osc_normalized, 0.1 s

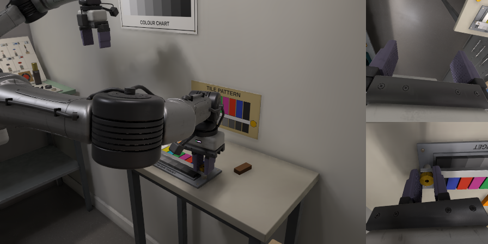R 433 -495 45, 0 0 -100, -15 99 0, 22. L 448 -12 331, 0 0 -100, 0 -100 0, 94. Base. Camera -92 -922 464, 67 63 -39, 68 -73 -3

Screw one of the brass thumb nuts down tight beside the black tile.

[0.000, 0.000, 0.000, -0.006, 0.004, -0.330, 0.75, 0.000, 0.000, 0.000, 0.000, 0.000, 0.000, -1.00, 0.000, 0.000, 0.000]
